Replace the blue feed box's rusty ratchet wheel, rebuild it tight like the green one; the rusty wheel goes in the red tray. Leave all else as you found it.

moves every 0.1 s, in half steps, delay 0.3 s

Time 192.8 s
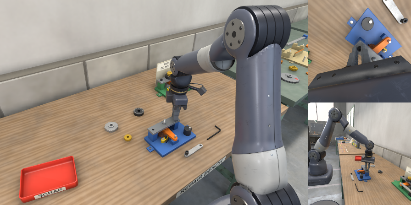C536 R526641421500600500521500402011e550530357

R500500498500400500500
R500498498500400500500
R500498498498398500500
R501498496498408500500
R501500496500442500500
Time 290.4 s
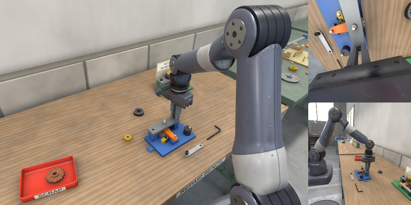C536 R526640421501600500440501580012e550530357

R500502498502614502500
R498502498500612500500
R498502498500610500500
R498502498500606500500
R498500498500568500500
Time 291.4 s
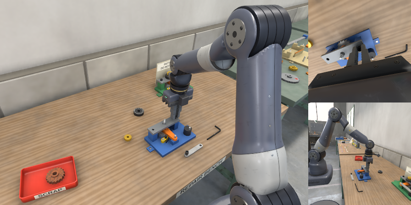C536 R526640421501600500584500555012e550530357

R500500500500390500500
R502500500500390500500
R502500500500390500500
R500498498498388500500
R500498498498388500500
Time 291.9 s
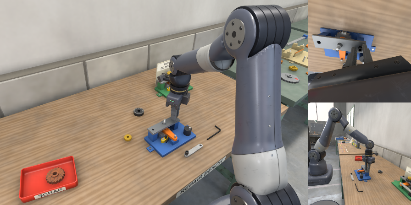C536 R526640421501600500543500590019e550530357

R500500500500388502500
R502500500500388502500
R502498498500390500500
R502498498498388500500
R500498500498390500500
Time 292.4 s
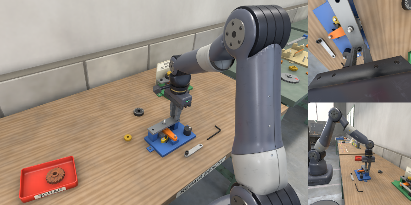C536 R526640421500600500436500577019e550530357

R500500500500390500500
R500500498500388500500
R502498498500388500500
R502498500500388500500
R500500500500390500500
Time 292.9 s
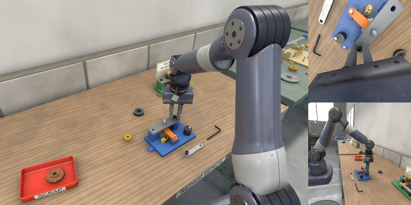C536 R526640421501600500401501484019e550530357

R500500500498390500500
R500500498498390500500
R502498498500390500500
R502498498500388500500
R500498500500390500500
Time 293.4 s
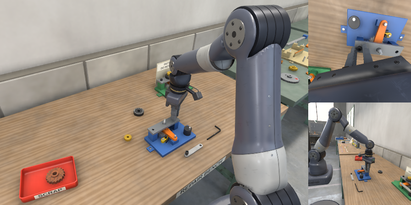C536 R526640421501600500465500406019e550530357

R500500500500390500500
R500500500500390500500
R502500498498390500500
R502498498498390500500
R500498500500388500500
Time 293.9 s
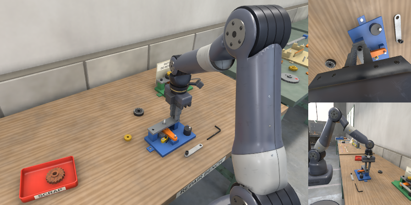C536 R526640421501600500563500423019e550530357

R500498500500404502481
R500500498500480500500
R502500498500566500500
R498500500502604500500
R498500500502612500500
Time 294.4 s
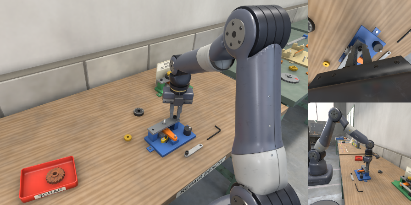C536 R526640421501600500600499503013e550530357

R498500500502612500500
R498500500500614500500
R498500500502614502500
R498500500502612500500
R498500500502612500500
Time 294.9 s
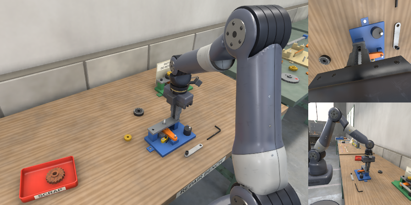C536 R526640421501600500560499420011e550530357

R498500500502614500500
R498500500502614502500
R498500500502612502500
R498500500502614500500
R498500500500612500500
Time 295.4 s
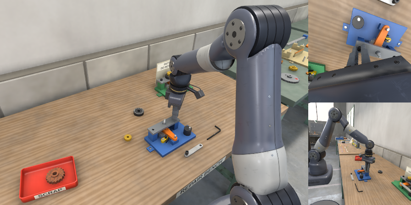C536 R526640421501600500461500408011e550530357

R498500500502612500500
R498500500502612500500
R498500500502612500500
R498500500502614500500
R498500500502612500500
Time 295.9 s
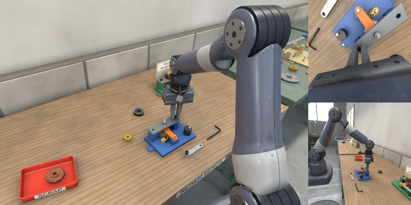C536 R526640421501600500401501487011e550530357

R498500500502612500500
R498500500502612500500
R498500500502612500500
R498500500502612502500
R498500500502612502500
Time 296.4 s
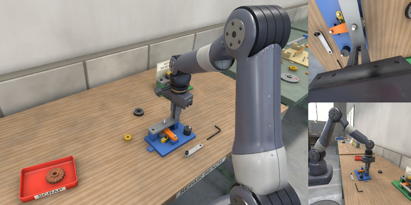C536 R526640421501600500440501580011e550530357

R498500500502612500500
R498500500502612500500
R498500500502614500500
R498500500502606500500
R498500500502566500500
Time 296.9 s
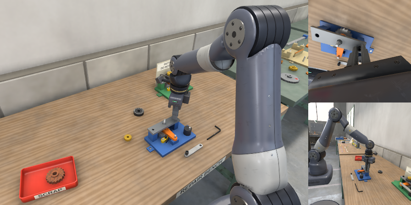C536 R526640421501600499538500592011e550530357

hold
R498500500500506500500
hold
hold
R498500500500456500510
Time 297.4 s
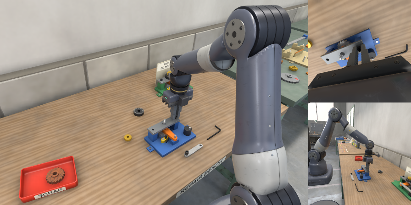C536 R526640421501600500584500554011e550530357

R498500500500414502507
R500500498500398502500
R502498498500396500500
R500498500500394500500
R500500500500396500500
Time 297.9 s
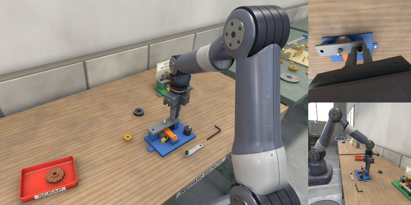C536 R526641421500600500556500583018e550531357

R502500498500396500500
R502498498498396500500
R500498498498396500500
R500500500500398502500
R500500500500396502500
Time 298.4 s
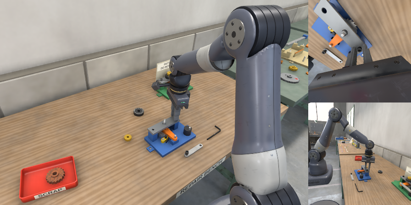C536 R526640421501600500462500593018e550530357

R502498498500396500500
R502498498500394500500
R500500500500398500500
R500500500498398500500
R500498498498396500500
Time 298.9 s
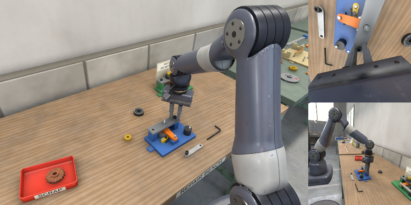C536 R526640421501600500402500520018e550530357

R502498498500396500500
R502500498500398500500
R500500500500398500500
R500500500500396500500
R500498500500396500500
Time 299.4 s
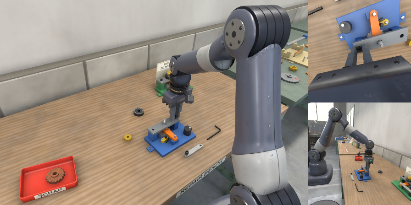C536 R526640421501600500428500431018e550530357

R502498498500394500500
R502498498500396500500
R502500498498398500500
R500500500498396500500
R500500500500396500500
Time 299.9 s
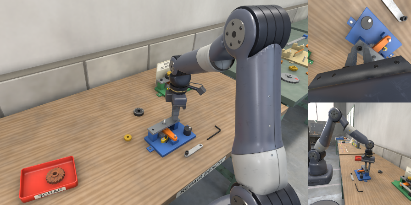C536 R526640421501600500517500402018e550530357

R500498498500396500500
R500498498500396500500
R502498500500396502500
R502500500500412502482
R500500498500486500500
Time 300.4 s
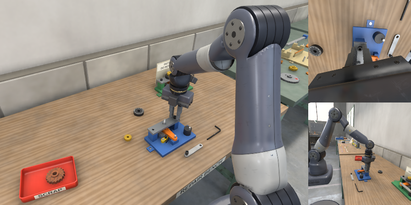C536 R526640421501600500591499459018e550530357

R498500498500566500500
R498500498500604500500
R498500500500614500500
R498500500500614500500
R498500500502614500500
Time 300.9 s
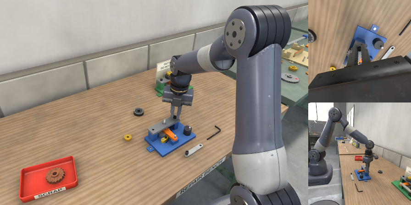C536 R526640421500600500596500472012e550530357

R498500500502616500500
R498500500500614500500
R498500500500612500500
R498500500502612500500
R498500500502614500500
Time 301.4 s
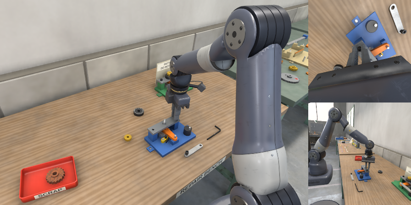C536 R526641421501600500533500406012e550530357

R498500500502612500500
R498500500502614500500
R498500500502614500500
R498500500502614500500
R498500500502612500500
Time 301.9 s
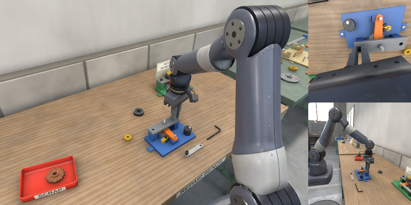C536 R526641421501600500428501431012e550530357

R498500500502614500500
R498500500502614500500
R498500500502614500500
R498500500502614500500
R500500500502614500500
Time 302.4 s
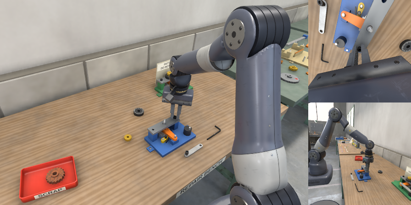C536 R526641421501600500404501528012e550530357

R500500500502612500500
R500500500502614500500
R500500500502612500500
R500500500502610500500
R500500500502610500500
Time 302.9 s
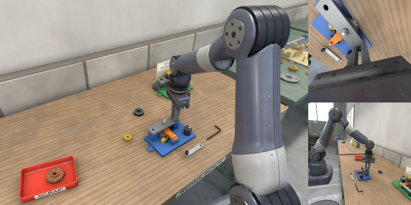C536 R526641421501600500477501597012e550530357

R500500500502612500500
R500500500502604500500
R498500500502564500500
hold
hold
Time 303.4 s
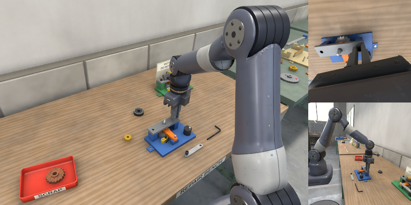C536 R526641421501600500573500569012e550531357

R500498498500500500500
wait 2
R498498498500456500510
R498498498500412502507
R500498498500396500500
R502500500500396500500
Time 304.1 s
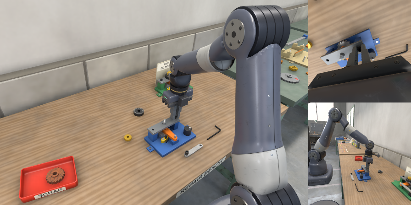C536 R526641421501600500584499554012e550530357

R500500500498396500500
R502500500498396500500
R502498498500396500500
R502498498500396502500
R500500498500396500500
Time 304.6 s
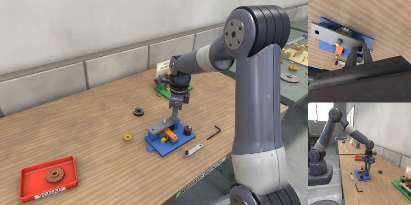C536 R526641421501600500509500600019e550531357

R500500500500398500500
R500498500498396500500
R502498498498396500500
R502500498500396500500
R500500500500396500500
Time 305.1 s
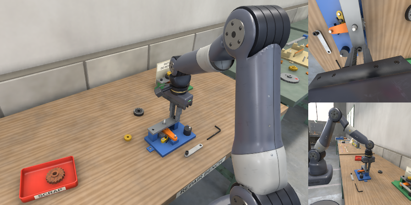C536 R526641421501600500429500571019e550530357

R500498500500398500500
R500498498498396500500
R502500498498396500500
R502500500500396500500
R500500500500396502500
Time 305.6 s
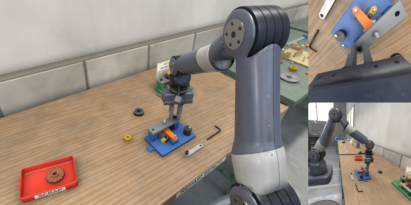C536 R526641421501600500404501472019e550530357

R500498498500396500500
R502498498500396500500
R500498498498396500500
R500500500498396500500
R500500500500396500500
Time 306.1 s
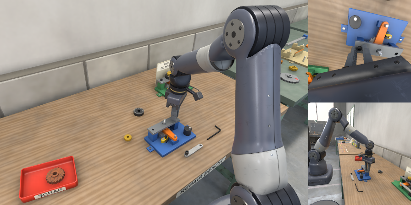C536 R526641421500600500461500408019e550530357

R502498500500396500500
R502498498500398500500
R500500498500398502500
R500500498500396502500
R502500500500398500500
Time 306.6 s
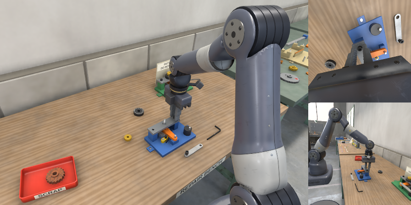C536 R526641421501600500562499422019e550531357

R502498500500412500481
R500498498500484500500
R500498498500566500500
R498500498500604500500
R498500498500612500500
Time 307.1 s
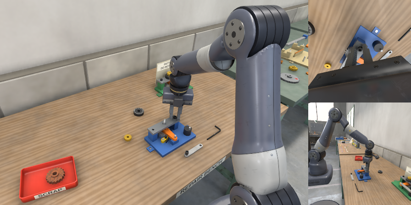C536 R526641421500600500600500503017e550530357

R498500500502614500500
R498500500502614500500
R498500500500616500500
R498500500500614500500
R498500500502614500500
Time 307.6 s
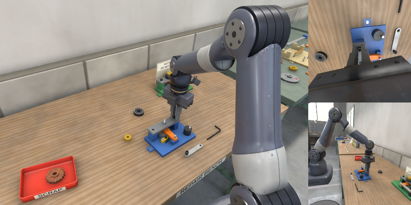C536 R526641421501600500570500428012e550530357

R498500500502612500500
R498500500502612500500
R498500500502614500500
R498500500502616500500
R498500500502612500500
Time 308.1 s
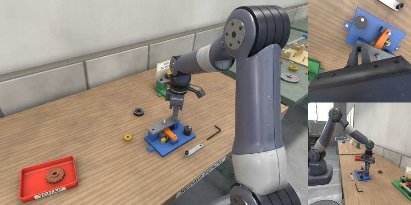C536 R526641421501600500472500404012e550531357

R498500500502614500500
R498500500502614500500
R498500500502614500500
R498500500502612500500
R498500500502614500500
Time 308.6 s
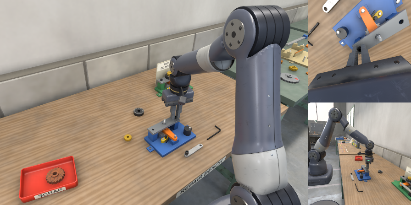C536 R526641421501600500403501476012e550531357

R500500500502614500500
R500500500502614500500
R500500500502612500500
R500500500502612500500
R500500500502612500500
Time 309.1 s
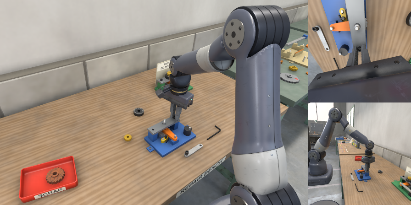C536 R526641421501600500423501564012e550531357

R500500500502610500500
R500500500502612500500
R500500500502610500500
R500500500502604500500
R500498500502564500500
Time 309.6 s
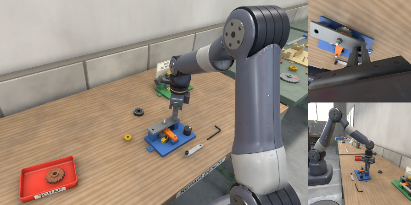C536 R526641421501600500528500596012e550531357

R498498498500524500500
R498498498500504500500
hold
R500498498500492500510
R500498498500452500507
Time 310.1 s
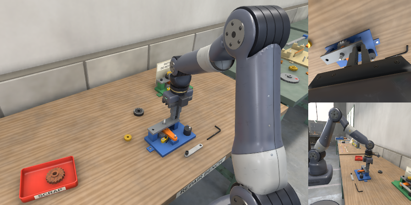C536 R526641421500600500584500555012e550531357

R500500500500410500500
R500500500500392500500
R500500498500390500500
R500498498498390500500
R502498498498390500500
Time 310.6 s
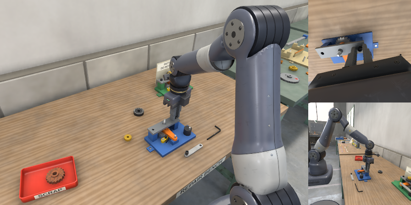C536 R526641421501600500561500580019e550531357

R502500500500390500500
R502500500500390502500
R500498498498388500500
R500498498498390500500
R500498500500388500500
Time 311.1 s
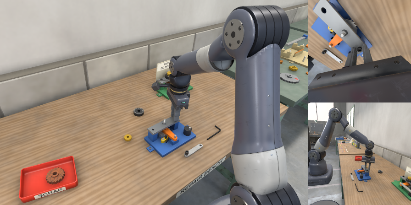C536 R526641421501600500462500593019e550531357

R502500500500390500500
R502500498500388500500
R500500498498388500500
R500498498498388500500
R500498500500388500500
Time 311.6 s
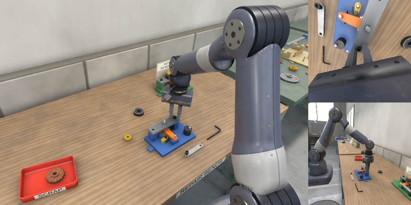C536 R526641421501600500401501514019e549531357

R502498500500390502500
R502500498498390500500
R502500498498390500500
R500500500500388500500
R500498500500388500500
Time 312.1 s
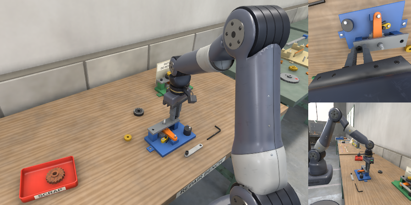C536 R526641421500600500439500421019e550530357

R500498498500390500500
R500498498500390500500
R502500498500388500500
R502500500498388500500
R500500500498388500500
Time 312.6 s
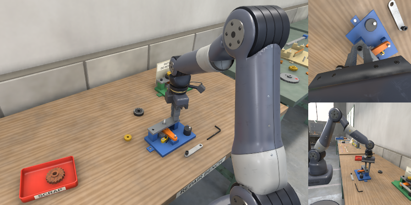C536 R526641421501600500537500407019e550531357

R500498500500390502500
R500498498500404502481
R502498498500480500500
R500500498500564500500
R498500500502604500500
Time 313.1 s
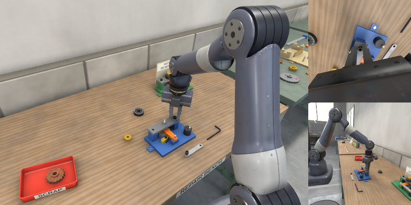C536 R526641421500600500599500485019e550531357

R498500500502612500500
R498500500500614500500
R498500500500614500500
R498500500502614500500
R498500500502614500500
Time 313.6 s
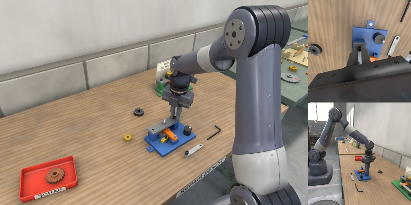C536 R526641421501600500583500444012e550530357

R498500500502612500500
R498500500502614500500
R498500500502612502500
R498500500502612502500
R498500500502612500500
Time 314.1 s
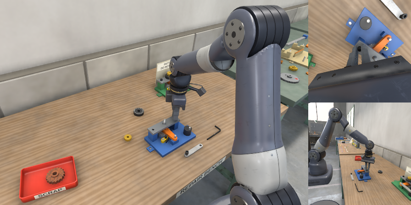C536 R526641421501600500492500400012e550531357

R498500500500614500500
R498500500500612500500
R498500500502614500500
R498500500502612500500
R498500500502614500500
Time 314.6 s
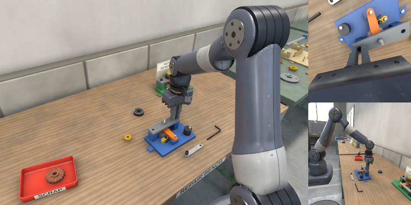C536 R526641421501600500410501456012e549531357

R498500500502612500500
R498500500502612500500
R498500500502612500500
R498500500502614500500
R498500500502612500500
